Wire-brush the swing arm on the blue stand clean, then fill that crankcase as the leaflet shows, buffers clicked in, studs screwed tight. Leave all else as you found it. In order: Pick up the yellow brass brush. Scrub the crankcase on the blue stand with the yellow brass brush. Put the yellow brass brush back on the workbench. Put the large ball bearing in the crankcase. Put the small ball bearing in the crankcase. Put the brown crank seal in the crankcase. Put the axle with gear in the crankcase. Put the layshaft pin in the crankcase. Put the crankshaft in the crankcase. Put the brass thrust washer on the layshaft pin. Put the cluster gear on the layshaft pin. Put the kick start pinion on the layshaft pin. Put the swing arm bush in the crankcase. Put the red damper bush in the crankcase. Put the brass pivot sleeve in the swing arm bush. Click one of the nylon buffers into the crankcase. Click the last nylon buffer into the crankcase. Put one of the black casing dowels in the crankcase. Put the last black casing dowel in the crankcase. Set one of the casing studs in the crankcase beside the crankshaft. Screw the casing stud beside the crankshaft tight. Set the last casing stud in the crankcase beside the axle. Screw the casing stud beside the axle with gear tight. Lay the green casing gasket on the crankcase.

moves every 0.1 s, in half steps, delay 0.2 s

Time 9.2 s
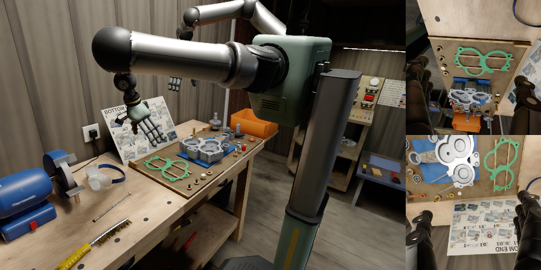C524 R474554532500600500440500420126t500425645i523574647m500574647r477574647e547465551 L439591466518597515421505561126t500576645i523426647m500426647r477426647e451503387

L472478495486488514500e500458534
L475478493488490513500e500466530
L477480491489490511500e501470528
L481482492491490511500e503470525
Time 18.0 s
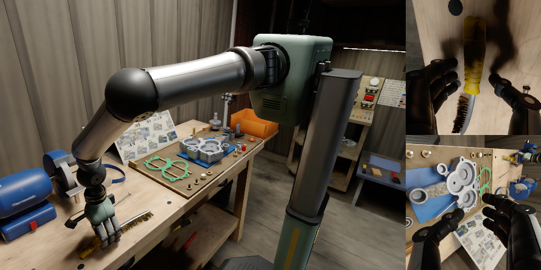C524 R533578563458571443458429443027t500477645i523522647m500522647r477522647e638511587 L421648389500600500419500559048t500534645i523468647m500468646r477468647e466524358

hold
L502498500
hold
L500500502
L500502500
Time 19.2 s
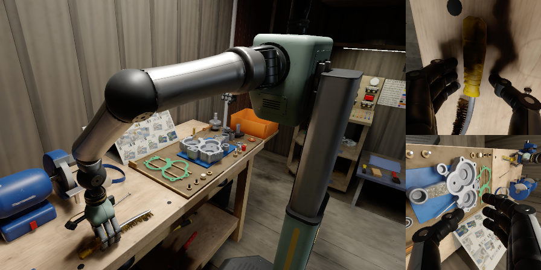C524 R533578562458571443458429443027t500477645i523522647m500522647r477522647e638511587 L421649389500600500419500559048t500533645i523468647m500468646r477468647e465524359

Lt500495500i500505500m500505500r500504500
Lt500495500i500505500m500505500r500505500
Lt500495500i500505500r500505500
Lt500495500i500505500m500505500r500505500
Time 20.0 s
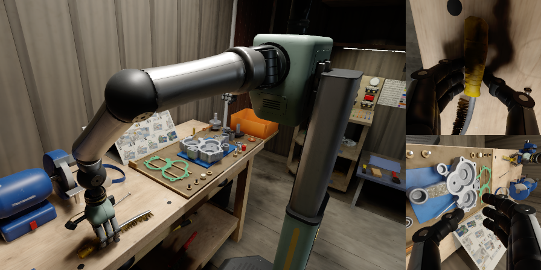C524 R533578562458571443458429443027t500477645i523522647m500522647r477522647e638511587 L421649389500600500419500559028t500524645i523479647m500478646r477479647e465524359

Li500499499m500501500r500500499
Lt500487496i500505498m500503499r500506498
Lt500475491i500512497m500509497r500513496
Lt500467484i500518494m500516494r500518494
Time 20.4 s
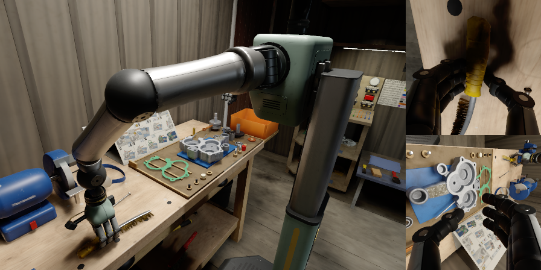C524 R533578563458571443458429443027t500477645i523522647m500522647r477522647e638511587 L421649389500600500419500559026t500525645i523480646m500481647r477479647e465524359

Li500518494r500518494
Li500519493m500517493r500519493
hold
hold
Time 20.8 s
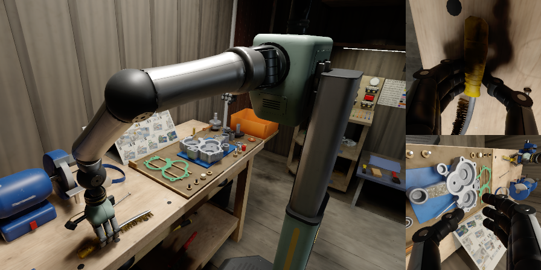C524 R533578563458571443458429443027t500477645i523522647m500522647r477522647e638511587 L421649389500600500419500559022t500521645i523481646m500481646r477480647e465524359

L502480500
L504462502
L508446515502502500500
L516440532504506500500
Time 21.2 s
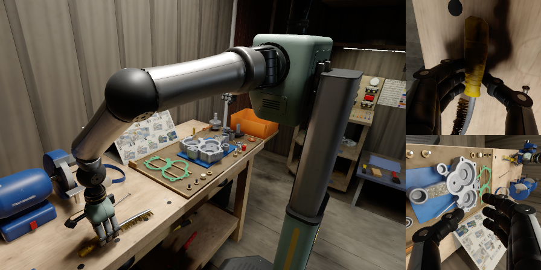C524 R533578563458571443458429443027t500477645i523522647m500522647r477522647e638511587 L420646389500600500419500559022t500521644i523481646m500481646r477480647e466524358

L527452558508514501500
L536470583514522500500
L541480592514524500500
L543482596514524500500
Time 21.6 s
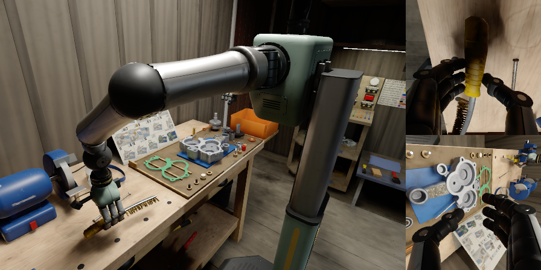C524 R533578562458571443458429443027t500477645i523522647m500522647r477522647e638511587 L425636399499600504424497565022t500521644i523481646m500481646r477480647e469521354

L545480598516524500500
L545480598516524502500e484496516
L547480598516524502500e479494524
L543478596516522500500
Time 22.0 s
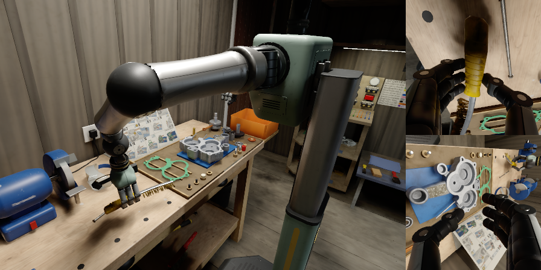C524 R533578563458571443458429443027t500477645i523522647m500522647r477522647e638511587 L434632420500599515437488577022t500521644i523481646m500481646r477480647e468521355

L543480596516522500500
L543480598516524500500
L545480596516524500500
L545480596516524502500
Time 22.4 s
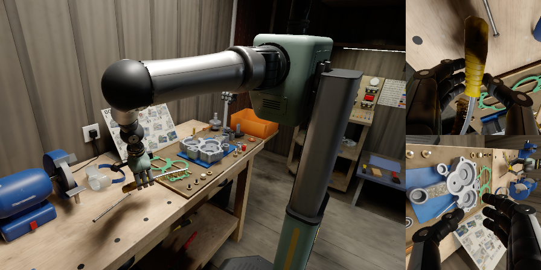C524 R533578563458571443458429443027t500477645i523522647m500522647r477522647e638511587 L444628444504596527454478586022t500521644i523481646m500481646r477480647e462521363

L541480594516524502500
L543478598516524500500e469502557
L543480594514522500500e468498565
L543480596516524502500
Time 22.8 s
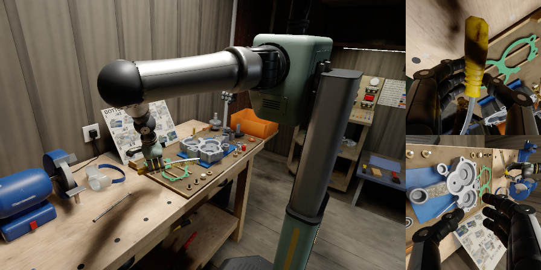C524 R533578563458571443458429443027t500477645i523522647m500522647r477522647e638511587 L452624463508593536468468589022t500521644i523481646m500481646r477480647e457522370

L543480598516524502500
L541480596516522500500
L541480594516524500500
L541480594516524502500
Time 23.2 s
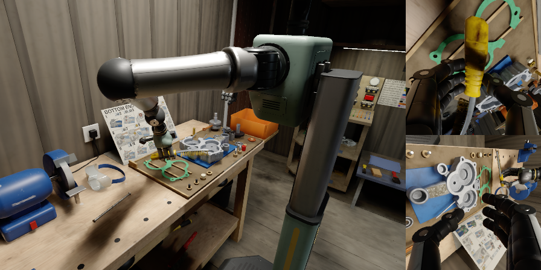C524 R533578563458571443458429444027t500477645i523522647m500522647r477522647e638511587 L461620485514589544485458590022t500521644i523481646m500481646r477480647e451523384

L543480596516524502500e484502579
L543480596516522502500
L541480596514522502500
R500500496 L541480596514524500500
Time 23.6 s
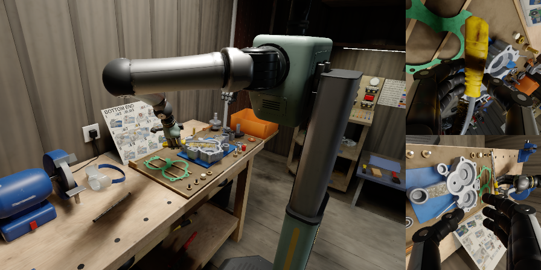C524 R533578563458571443458429443027t500477645i523522647m500522647r477522647e638511587 L471616507522584550501448586022t500521644i523481646m500481646r477480647e447524400

R493510489 L541480596516524500500t500470485i500520492
R487524478 L541480596516524502500
R476542467 L541480596516524502500
R469554460 L539480593516522500500
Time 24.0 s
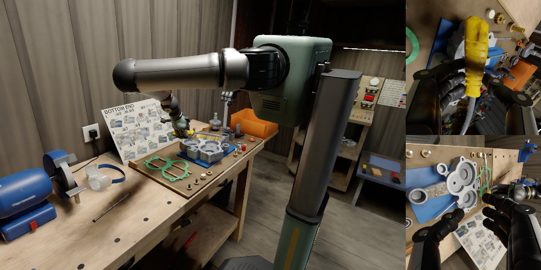C524 R532580562458571443458429443027t500477645i523522647m500522647r477522647e638512587 L480612529531578554516440578022t500521644i523481646m500481646r477480647e446526418

R465558455 L536482585514520500500e519506577
R469554458e448510516 L532484572512518501500e520500571
R476540467 L524488551510512501500e516498550
R485528476 L516492530506508501500e512502532
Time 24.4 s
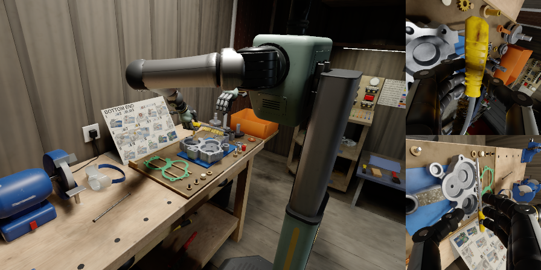C524 R525592554458571443458429443027t500477645i523522647m500522647r477522647e629512590 L488608549540573556529432567022t500521644i523481646m500481646r477480647e450528436

R494512485 L508492513
L502496500502500500500
hold
hold
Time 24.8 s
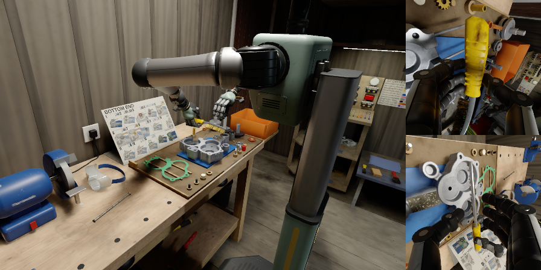C524 R522597550458570443458429444027t500477645i523522647m500522647r477522647e623513592 L491607556542571557533430563022t500521644i523481646m500481646r477480647e452528443

hold
hold
R498498498 L501498494
R498498496
hold
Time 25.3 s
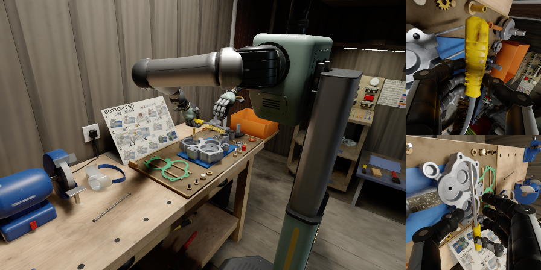C524 R522597550457570443458429444027t500477645i523522647m500522647r477522647e623513592 L491607555542571557533430563022t500521644i523481646m500481646r477480647e452528443

hold
L500498496
hold
R497504492
R490516483502500502500
R485526474
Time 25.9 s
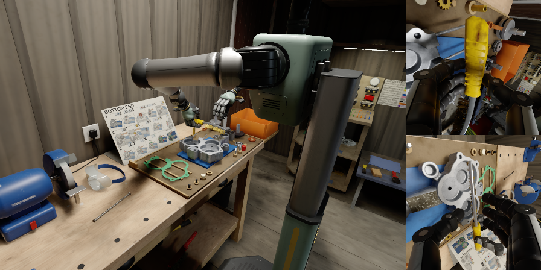C524 R522597550457570443458429444027t500477645i523522647m500522647r477522647e623513592 L491607555542571557533430563022t500521644i523481646m500481646r477480647e452528443

R484530470502500502500
R483530472 Lt500471486
R485524476
R490516483
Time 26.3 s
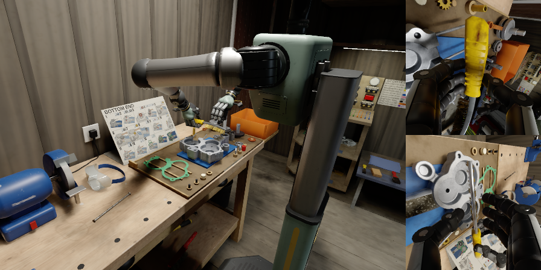C524 R519602545457570444459429443027t500477645i523522647m500522647r477522647e618515593 L491607555542571557533430563022t500521644i523481646m500481646r477480647e452528443

hold
R500500496
hold
hold
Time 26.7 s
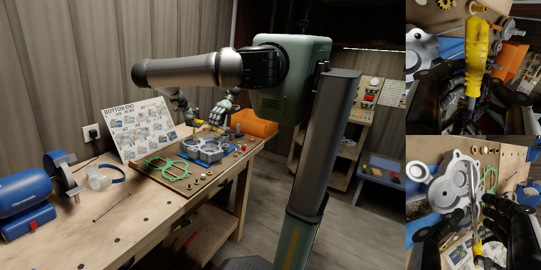C524 R516606542456570444459429443027t500477645i523522647m500522647r477522647e614517594 L491607555542571557533430563022t500521644i523481646m500481646r477480647e452528443

Rt500503500i500496500m500496500r500496500
Rt500505500i500495500m500495500r500495500
Ri500495500m500495500r500495500
Rt500505500i500495500m500495500r500495500
Rt500505500i500495500m500495500r500495500
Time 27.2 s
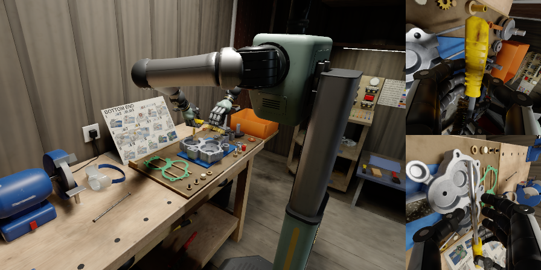C524 R516606542456570444459429443022t500479645i523518647m500518647r477518647e614517594 L491607555542571557533430563022t500521644i523481646m500481646r477480647e452528443

Ri500495500m500495500r500495500
Rt500504500i500495500m500495500r500495500
Rt500504500i500495500m500495500r500495500
Rt500504500i500495500m500495500r500495500
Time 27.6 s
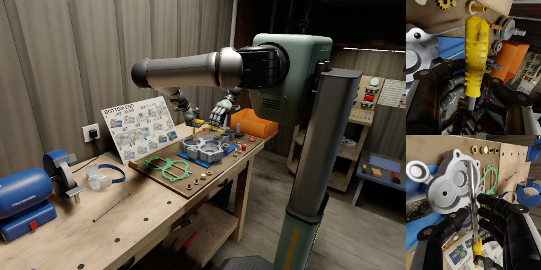C524 R516606542456570444459429443012t500484645i523514647m500514647r477514647e614517594 L491607555542571557533430563022t500521644i523481646m500481646r477480647e452528443

Rt500504500i500495500m500495500r500494500
Rt500499500i500494500m500499500r500499500
Rt500506497i500497498m500496498r500496498
Rt500518491i500492495m500491495r500491495
Rt500529483i500487492m500485492r500485492
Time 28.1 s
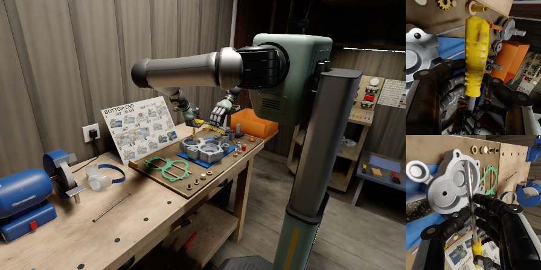C524 R516606542456570444459429443004t500487645i523508647m500508647r477509647e614517594 L491607555542571557533430563022t500521644i523481646m500481646r477480647e452528443

Rt500530482i500485492m500485492r500484492
hold
Rt500528483m500485493
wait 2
Lt500485494i500511496m500509497r500510497
Lt500499500i500501500m500501500r500501500
Lt500501500i500499500m500499500r500499500
hold
Lt500500499i500499500m500499500r500499500
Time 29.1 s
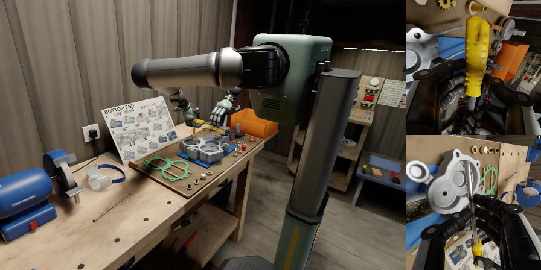C524 R516606542456570444459429443001t500489644i523508646m500508646r477508646e614517594 L491607555542571557532430563025t500523645i523480646m500480647r477479647e452528443

Li500499500m500499500r500499500
Lt500504500i500495500m500495500r500495500
Lt500509500i500490500m500491500r500491500
Lt500512501i500488500m500489500r500490500
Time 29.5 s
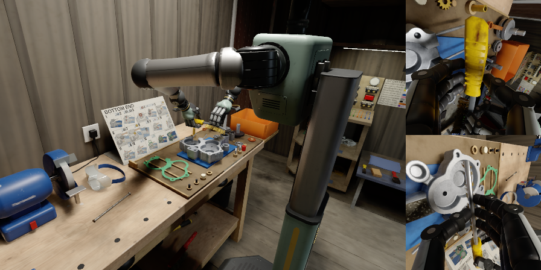C524 R516606542456570444459429443001t500489644i523508646m500508646r477508646e614517594 L491607555542571557533430563027t500524644i523479647m500479647r477478647e452528443

Lt500509501i500492500
Lt500505500
hold
hold
